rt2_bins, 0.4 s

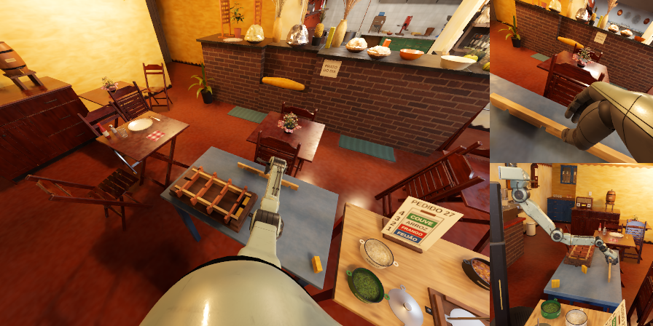R 802 -243 75, 18 25 -95, 81 -58 0, 22, tips 19 36 149, 30 77 150, 9 77 150, -14 48 80. Base. Head -7 46. Camera 110 -10 887, 69 -8 -72, -12 -99 0

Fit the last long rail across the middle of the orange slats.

0 129 129 125 129 126 128 202 128 126 128 128 129 128 127 129 128 128 128 128 128 128 128 128 128
